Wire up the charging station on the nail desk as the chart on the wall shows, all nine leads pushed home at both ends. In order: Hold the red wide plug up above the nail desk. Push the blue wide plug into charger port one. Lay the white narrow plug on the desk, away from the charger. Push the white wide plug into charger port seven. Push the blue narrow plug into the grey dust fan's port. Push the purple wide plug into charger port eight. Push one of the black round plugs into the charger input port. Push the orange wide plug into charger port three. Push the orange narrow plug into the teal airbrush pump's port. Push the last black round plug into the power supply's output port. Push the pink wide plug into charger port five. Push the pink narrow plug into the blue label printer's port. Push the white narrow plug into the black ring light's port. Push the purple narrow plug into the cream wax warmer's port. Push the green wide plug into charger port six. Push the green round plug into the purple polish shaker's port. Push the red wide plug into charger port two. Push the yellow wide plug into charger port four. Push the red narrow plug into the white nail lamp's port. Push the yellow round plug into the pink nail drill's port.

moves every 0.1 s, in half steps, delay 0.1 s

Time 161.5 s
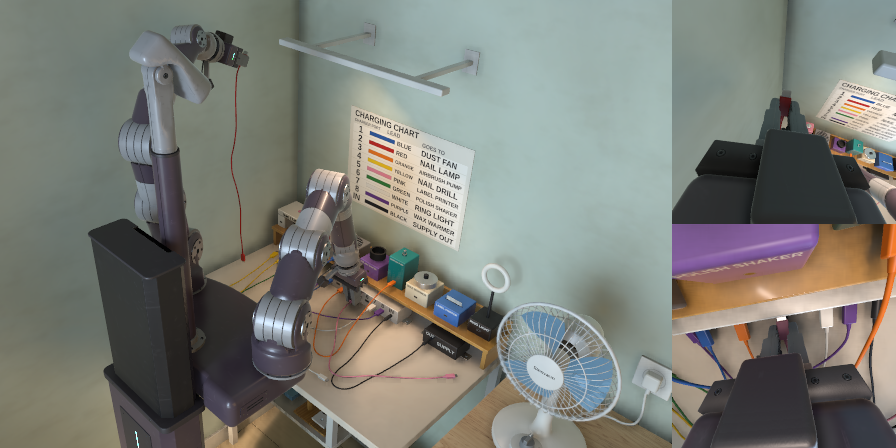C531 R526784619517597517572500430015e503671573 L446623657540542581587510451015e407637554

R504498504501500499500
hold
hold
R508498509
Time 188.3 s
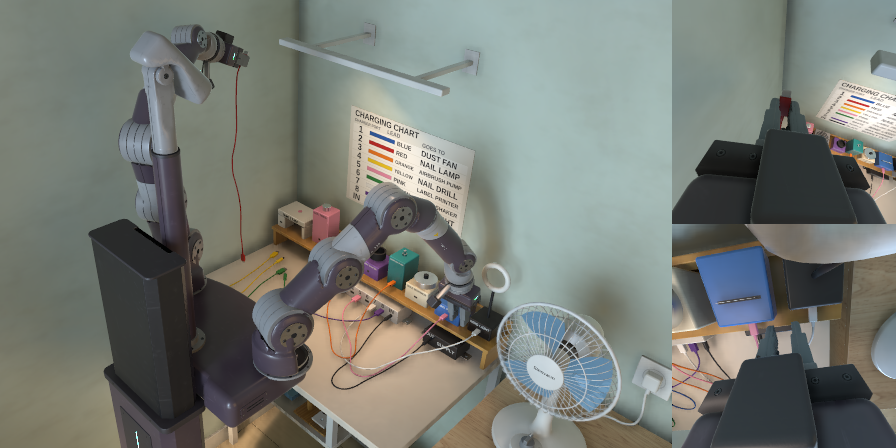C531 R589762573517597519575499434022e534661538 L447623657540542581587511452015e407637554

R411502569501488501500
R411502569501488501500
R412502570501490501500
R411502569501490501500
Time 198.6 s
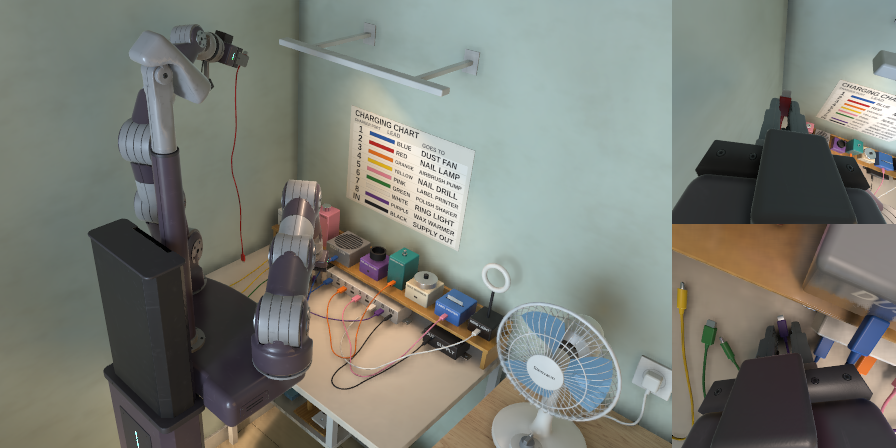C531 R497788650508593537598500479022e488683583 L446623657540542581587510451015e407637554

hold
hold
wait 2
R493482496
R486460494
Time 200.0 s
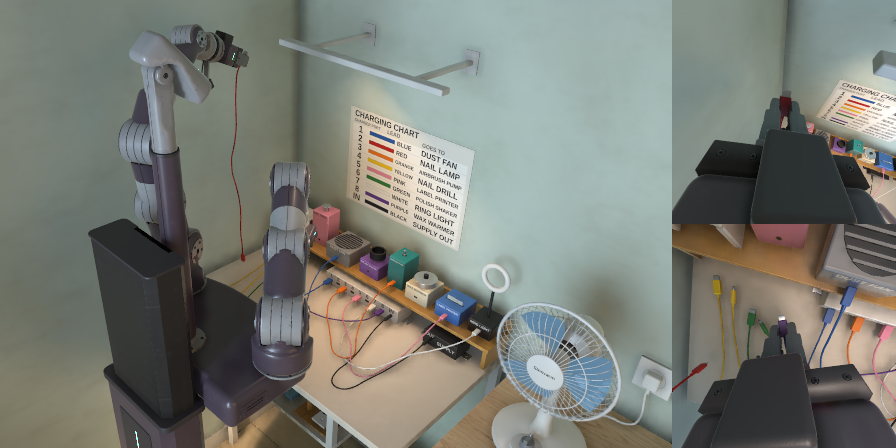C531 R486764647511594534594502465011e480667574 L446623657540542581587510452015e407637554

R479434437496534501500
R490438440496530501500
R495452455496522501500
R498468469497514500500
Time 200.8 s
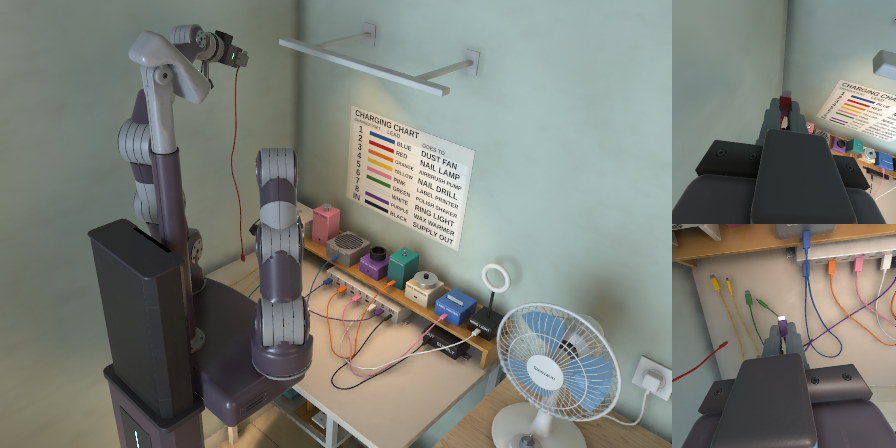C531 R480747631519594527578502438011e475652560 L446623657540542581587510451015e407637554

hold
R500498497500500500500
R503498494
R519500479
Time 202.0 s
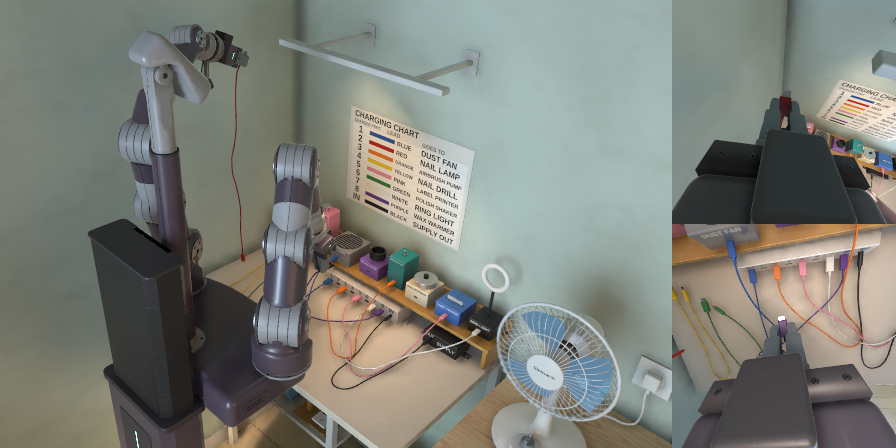C531 R505751608518595525575503434011e487645549 L446623657541542581587510451015e407637554

R601512461502502496500
R605512469500502494500
R608510471502504493500
R610510473502504493500
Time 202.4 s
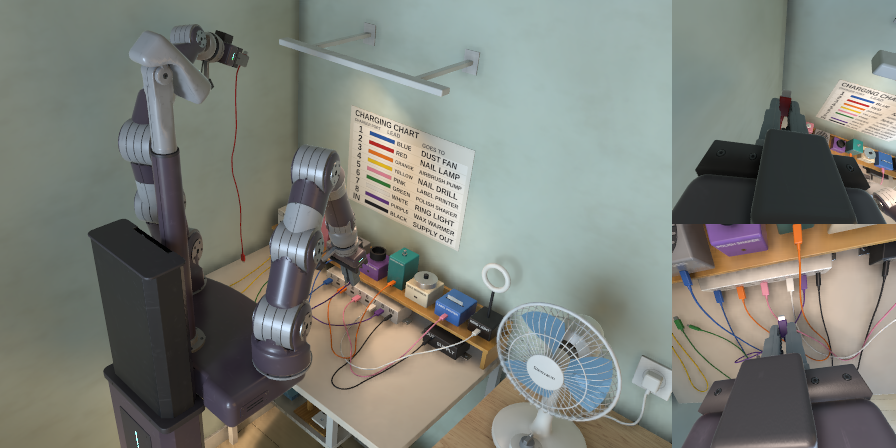C531 R526754600519595525574502433011e497645546 L446623657541542581587510451015e407637554

R608510474502502493500
R607510473502502493500
R607510473
R597508474502502496500
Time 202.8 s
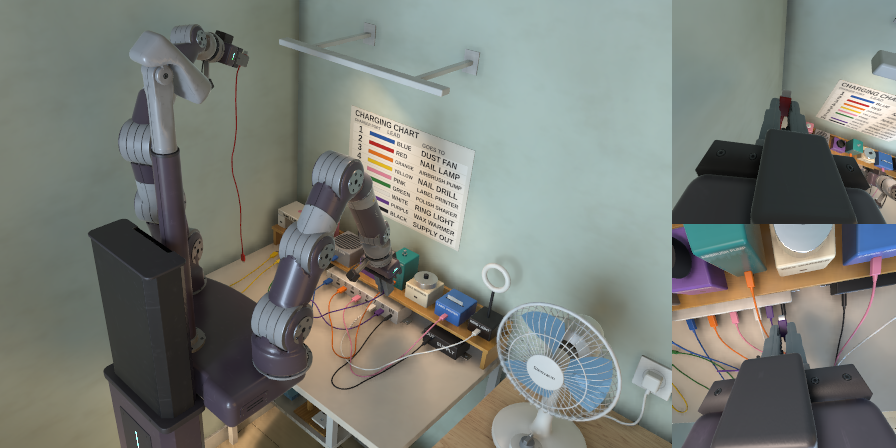C531 R548757594523594526573501431011e509648545 L446623657541542581587510451015e407637554

R584508478503502494500
R560506484
R538502488500502497500
R519500493
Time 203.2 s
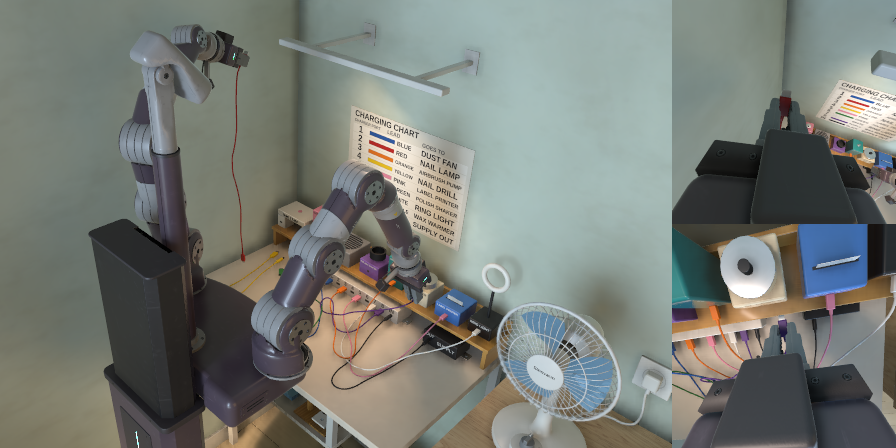C531 R566759589525593527572500431011e518652544 L447623657541542581587510451015e407637554

hold
R500498500
hold
hold
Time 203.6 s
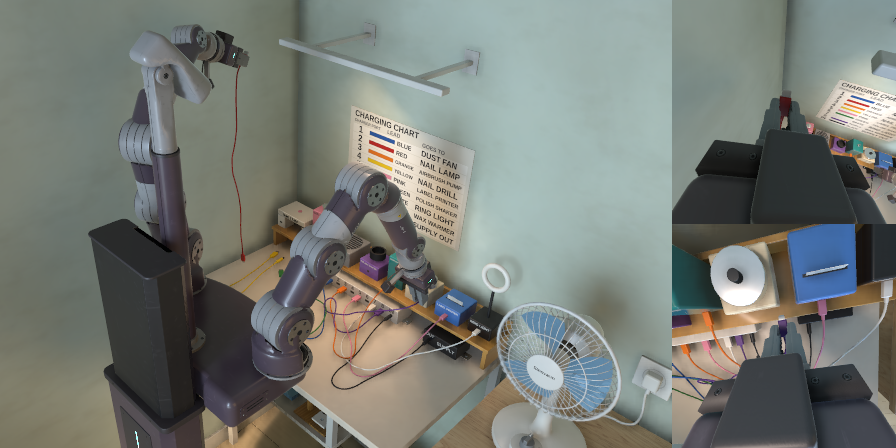C531 R568759589526593526572500430011e520653544 L446623657540542581587510451015e407637554

hold
hold
hold
hold
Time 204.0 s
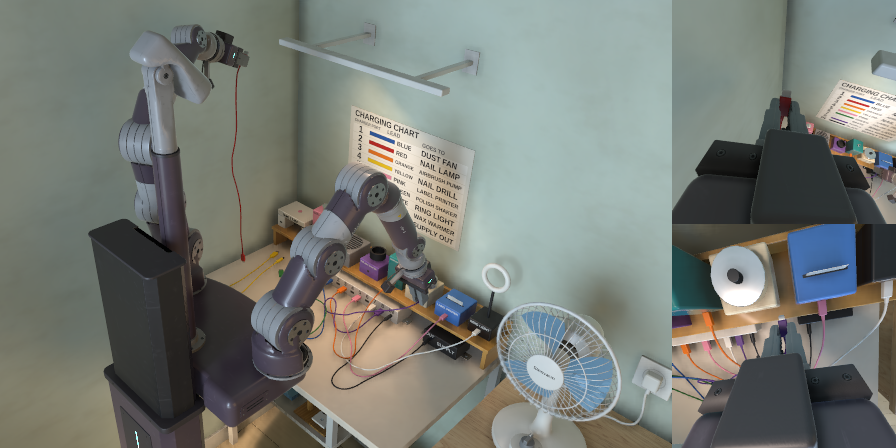C531 R568759589526593526572500430011e520653544 L446623657540542581587510451015e407637554

R497498500
hold
hold
hold
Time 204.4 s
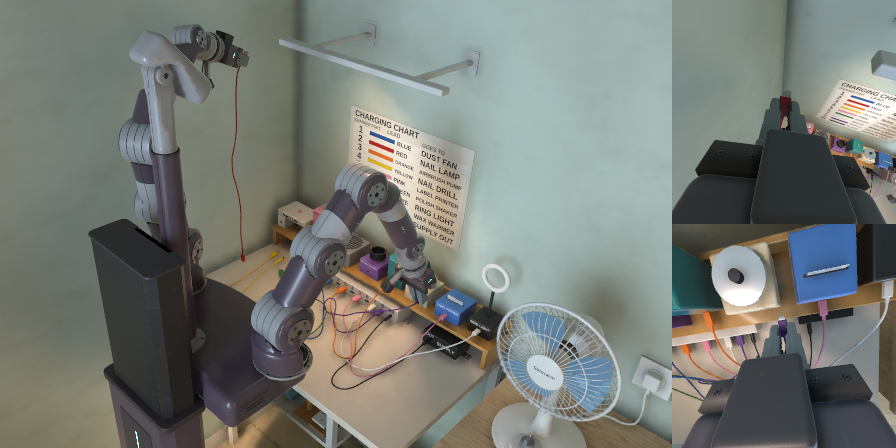C531 R568759589526593526572500430011e519653544 L446623657540542581587510452015e407637554

hold
hold
hold
R484508515
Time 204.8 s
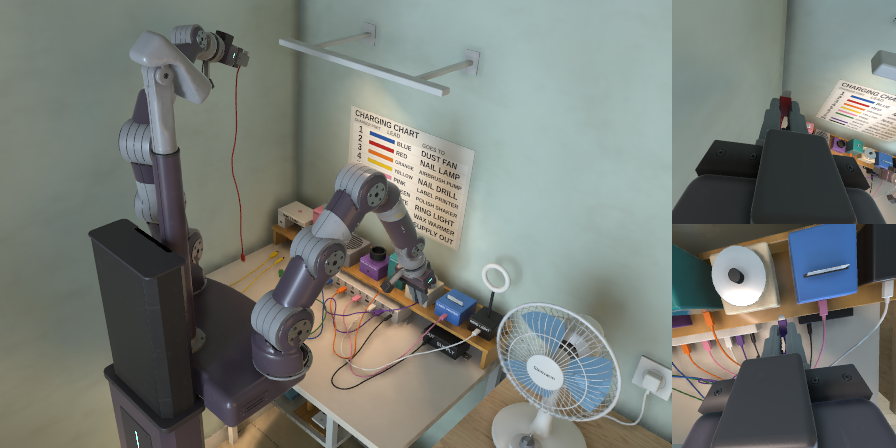C531 R568759589526593526572500430011e519653544 L446623657540542581587510452015e407637554

R470518532
R467524535
R472524532
R484520521
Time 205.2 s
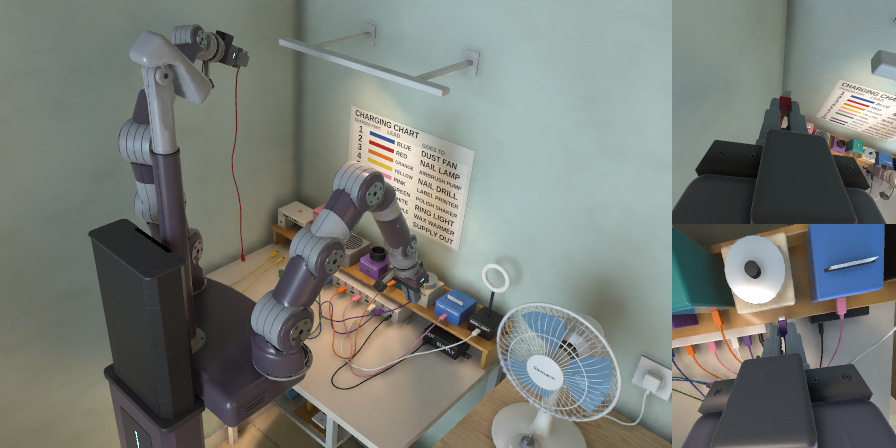C531 R563763594526593526572499430011e518655548 L446623657540542581587510452015e407637554

R497516508
R501510504
R504502504
R504498504
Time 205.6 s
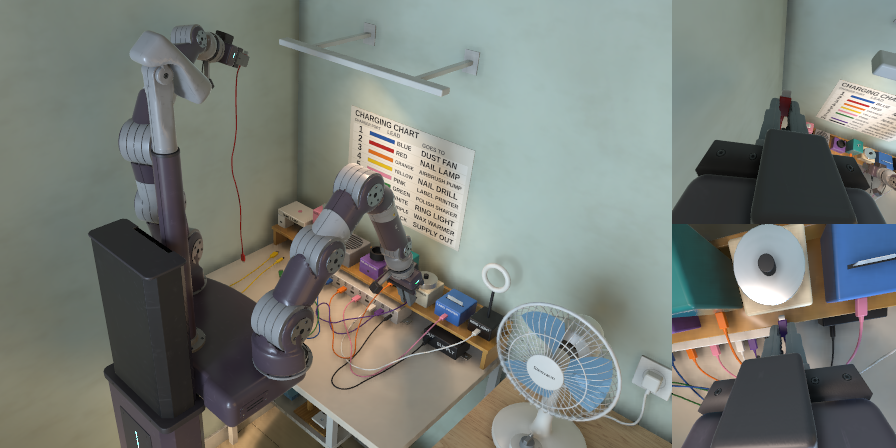C531 R562767597526593526572500430011e519658552 L446623657540542581587510451015e407637554

R504498504
R506498503
R508496506
R510498510
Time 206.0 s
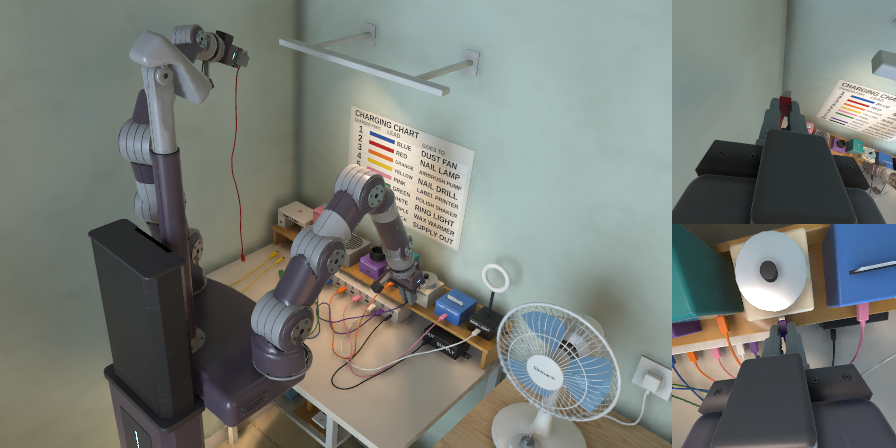C531 R563767599526593526572500430011e520659552 L446623657540542581587510451015e407637554

R511498512
hold
hold
hold
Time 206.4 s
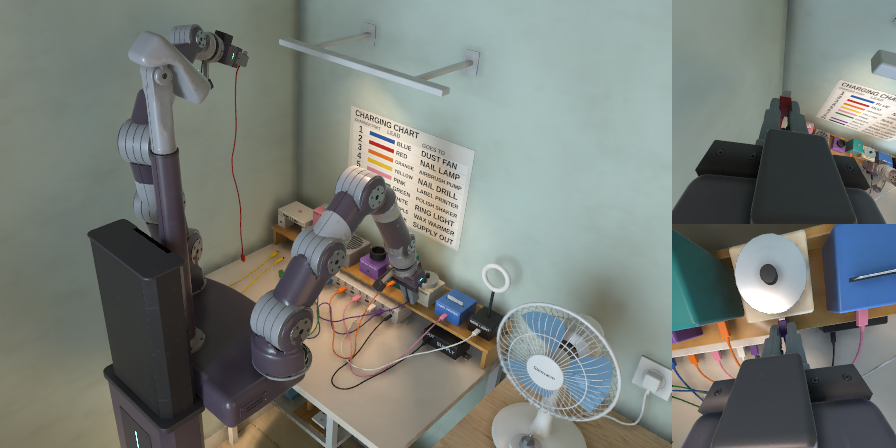C531 R564767600525593525572499430011e520660553 L446622656541542581587510451015e407637554

R508498509
R511498512
R514498514
R515498516
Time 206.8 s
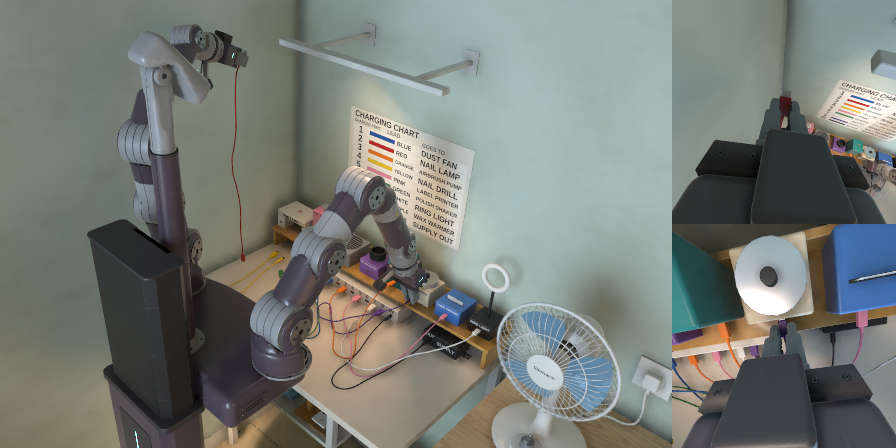C531 R565767600525594525572499430011e520660553 L446622656541542581587510451015e407637554

hold
hold
R506498506
R501498501
R499498501
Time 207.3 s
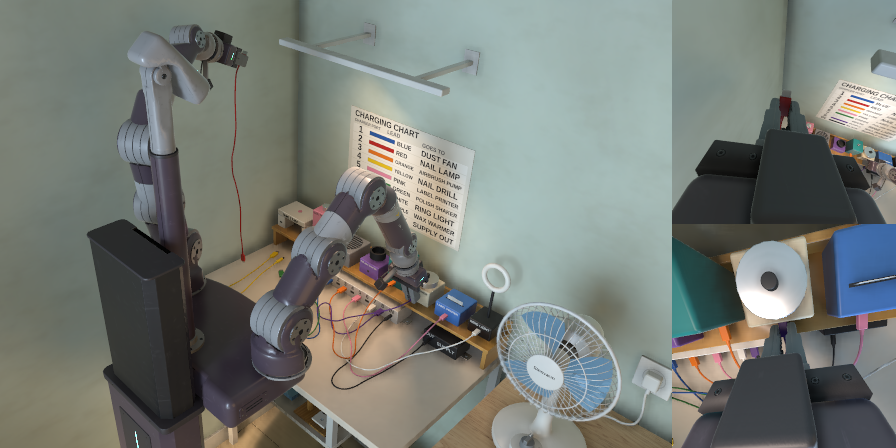C531 R565767600525593525572499430011e521660553 L446622656541542581587510452015e407637554

hold
hold
hold
hold
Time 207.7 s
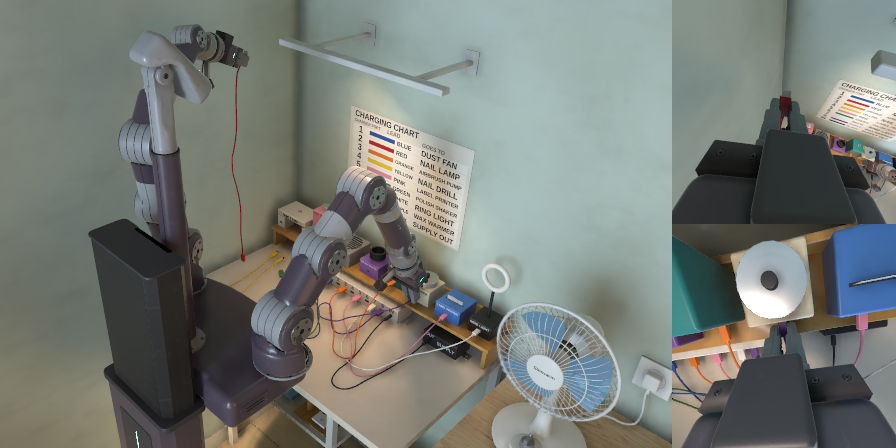C531 R565767600526593526571499430011e520660553 L446623657540542581587510452015e407637554

R500498503501498499510
R501498501501498499505
R499500499
hold
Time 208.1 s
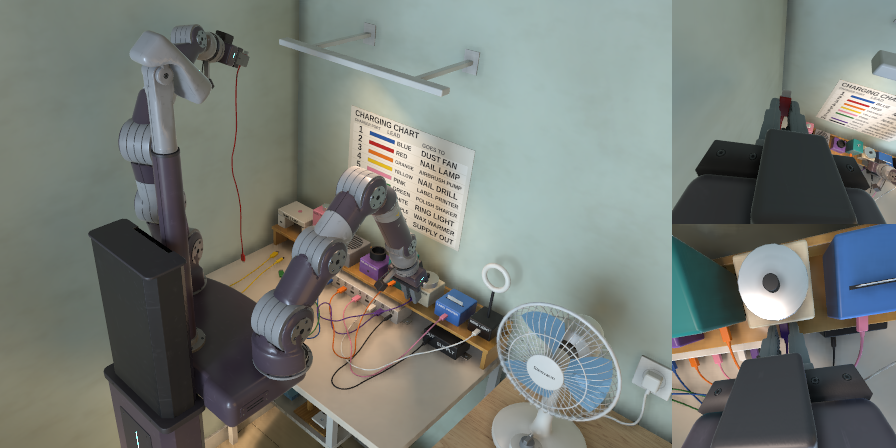C531 R566767601526593526572499431016e521660553 L446623657540542581587510452015e407637554

R496488496
R490470490
R486460491500494500500
R483464497499486501500
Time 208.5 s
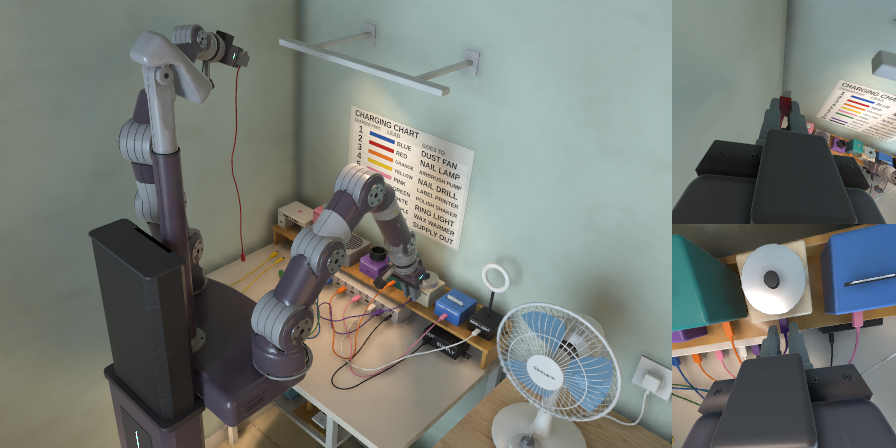C531 R564763600526593527572499431016e519658552 L447623657540542581587510452015e407637554

R466476513497478503500
R437490532497474503500
R413498545497474503510
R400500551497474503500
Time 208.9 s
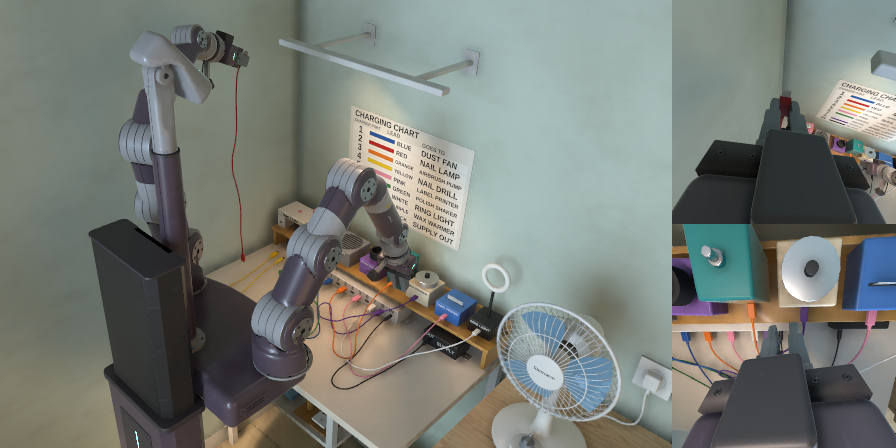C531 R554759604520594529583499444016e515654550 L447623657540542581587511452015e407637554

R397500554497474503500
R397502554499476501500
R397502551499476501500
R395502553497474503500
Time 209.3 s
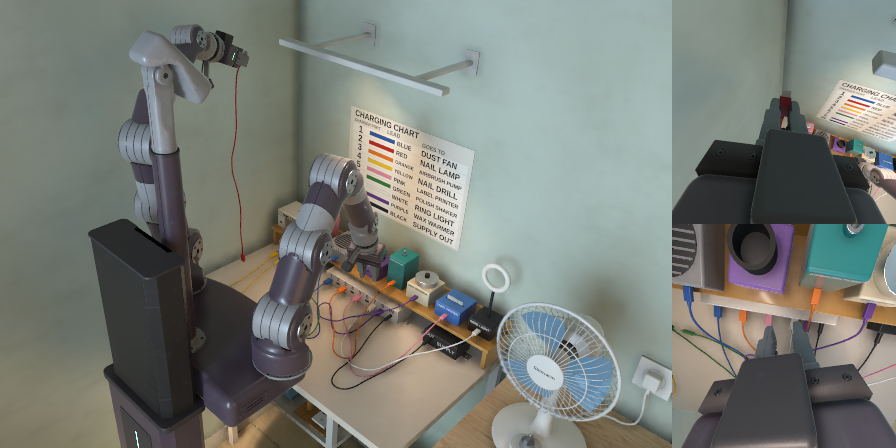C531 R533760616515594530592499460026e505654556 L446623657540542581587510452015e407637554

R395502553497474503500
R397502554497474503500
R397502554498474504500
R397504551498474504500
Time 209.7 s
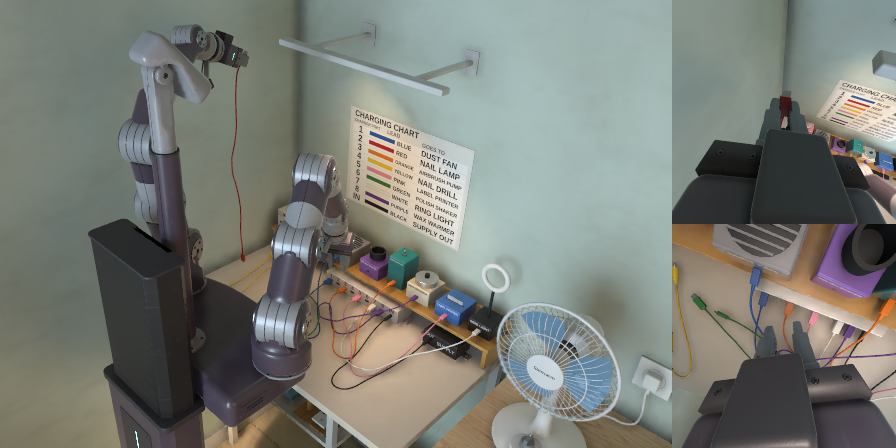C531 R511760628508595529598499478026e495656562 L446623657540542581587510452015e407637554

R398506553499474501500
R400510554499474501500
R404520556499474501500
R411536557499474501500
